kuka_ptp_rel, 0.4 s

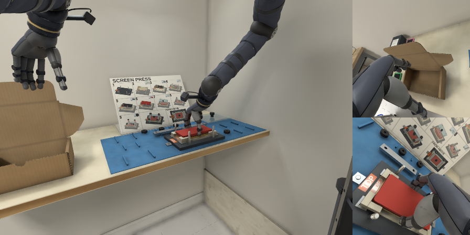R joints 6 59 -66 103 -9 -64 114, 333 -368 42, -2 -4 -100, 80 -60 0, 67, tips 15 6 124, 24 88 125, 6 88 125, -11 43 55, -22 42 51. L joints 42 12 -52 89 11 -83 50, 595 31 267, 0 0 -100, -100 0 0, 96, tips 15 12 123, 21 -106 124, 4 -106 125, -13 -107 122, -28 -104 102. Torso joints 945. Camera 82 308 301, 43 -86 -27, -90 -44 -3

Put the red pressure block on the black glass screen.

R: PTP_REL {A1 0.00, A2 -0.08, A3 -0.01, A4 -0.03, A5 -0.06, A6 -0.05, A7 0.01}
R: GRIP(79.1)
R: SET_thumb({thumb_x -1.2, thumb_y -15.7, thumb_z 0.0})
R: SET_index({index_x 0.2, index_y 10.6, index_z -0.1})
R: SET_middle({middle_x 0.1, middle_y 9.4, middle_z 0.3})
R: SET_ring({ring_x 0.1, ring_y -1.2, ring_z 2.1})
R: SET_little({little_x -0.2, little_y -1.0, little_z 2.0})
L: PTP_REL {A1 -0.04, A2 0.06, A3 0.01, A4 0.13, A5 0.00, A6 -0.03, A7 0.02}
